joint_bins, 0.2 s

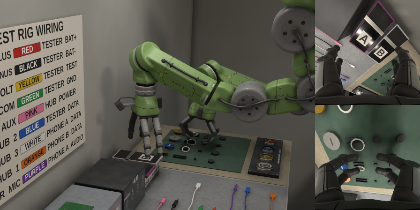R joints -30 -7 47 70 135 127 -35, 471 28 836, 12 7 -99, -93 -33 -14, 37, tips 18 -27 131, 18 26 131, -18 26 131, -18 -27 131. L joints 24 -25 87 53 116 153 -116, 434 357 932, 1 0 -100, 88 -48 1, 126, tips 18 74 147, 18 -74 147, -18 -74 147, -18 74 147. Torso joints 701. Base. Camera -363 1279 1412, 61 -74 -29, -77 -64 2

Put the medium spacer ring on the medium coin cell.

134 143 115 120 137 114 146 76 128 128 128 128 128 128 128 128 128 128 128 128 128 128 128 128 128 128 128 255 128 128 128 128 128 128 128 128 128 128 128 128 128 128 128 128
